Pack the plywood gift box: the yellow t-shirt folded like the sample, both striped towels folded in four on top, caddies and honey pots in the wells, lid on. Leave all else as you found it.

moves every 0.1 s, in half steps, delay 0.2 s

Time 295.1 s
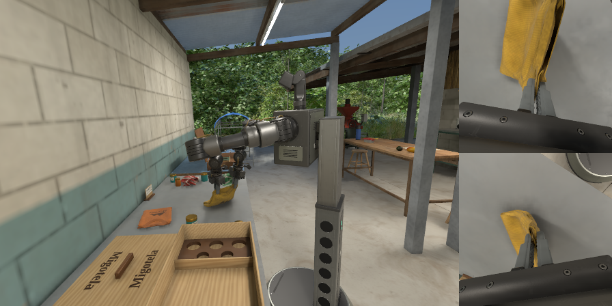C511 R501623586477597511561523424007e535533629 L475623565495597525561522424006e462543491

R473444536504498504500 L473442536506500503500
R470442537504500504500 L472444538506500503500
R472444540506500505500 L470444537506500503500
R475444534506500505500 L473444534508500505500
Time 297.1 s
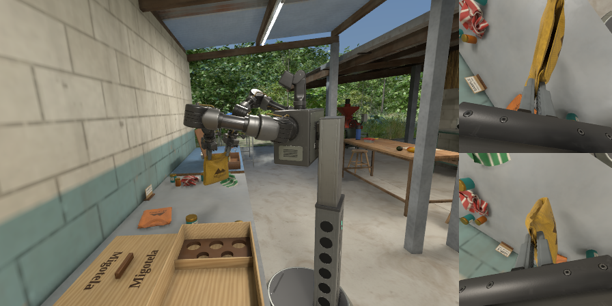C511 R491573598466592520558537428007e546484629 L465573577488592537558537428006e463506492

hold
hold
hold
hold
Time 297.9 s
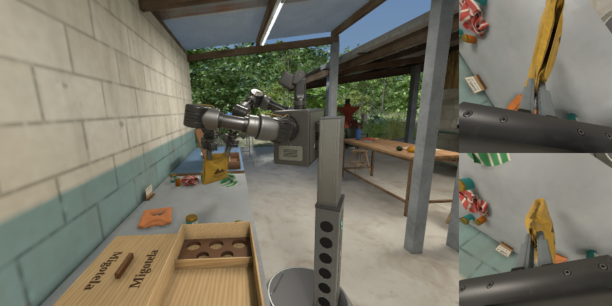C511 R491573598466592520558537428007e546484629 L465573577488592537558537428006e463506492

B500500503
B500500510
B500500518
B500500525
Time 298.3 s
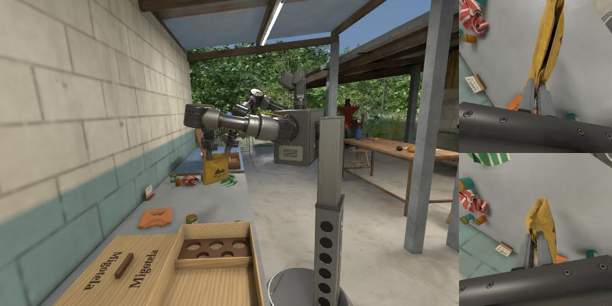C511 R491573598466592520559537428007e546484629 L465573577488592537559537428006e463506491

B500500531
R500500496 L500498496 B500500538
B500500545
B500500551
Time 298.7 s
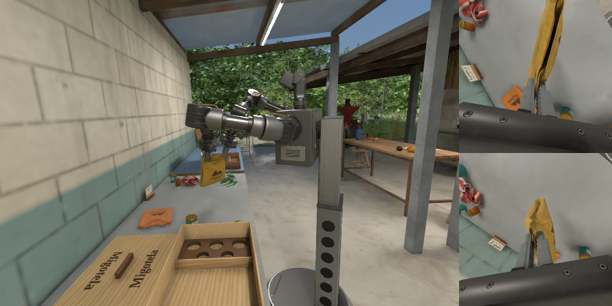C511 R486573587465592517565537434007e537484623 L462573563485592536565537434006e468506478

R500498498 L500500496 B500500556
B500500562
B500500568
B500500571
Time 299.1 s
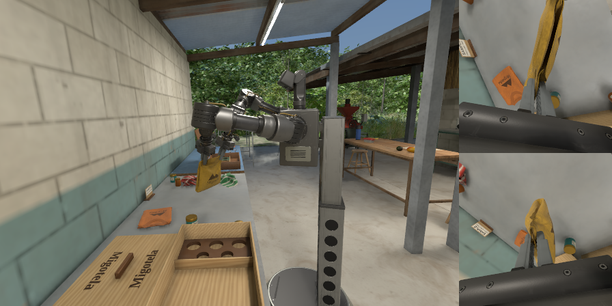C511 R480573566462592511575537445007e525484610 L460573539479592533575537445006e480506456

B500500574
L502498500500498502500 B500500579
R502500500 B500500582
B500500583
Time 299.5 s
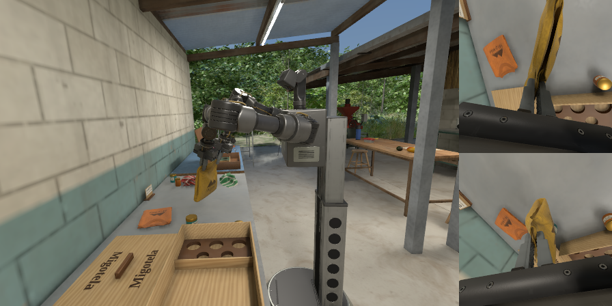C511 R477573538461592502585537462007e512484591 L464573508472592528585537463006e502506431

L500500498500500500490 B500500585
B500500587
R502498500 B500500588
L502498500 B500500588
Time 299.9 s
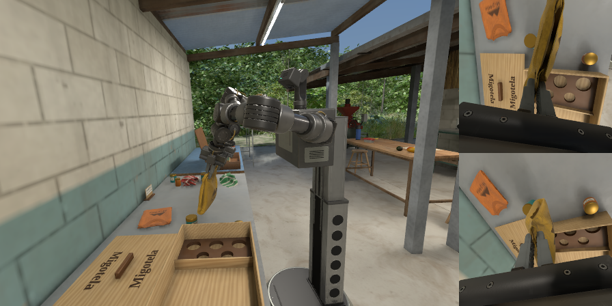C511 R481573511461592494591537482007e504484573 L474573478467592521591537482006e523506414

B500500586
R502500500500498500500 B500500585
R500500502 B500500584
B500500582
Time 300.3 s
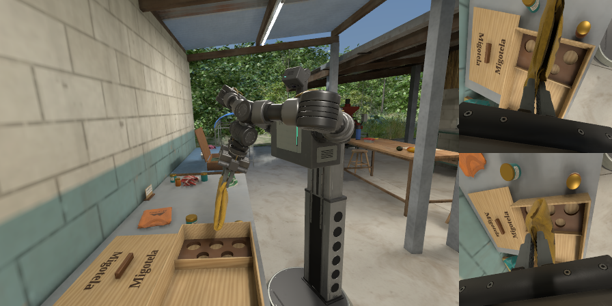C511 R494573476465592483592537508007e499484539 L497573443462592511592537509005e568506394

B500500578
B500500575
B500500570
B500500566
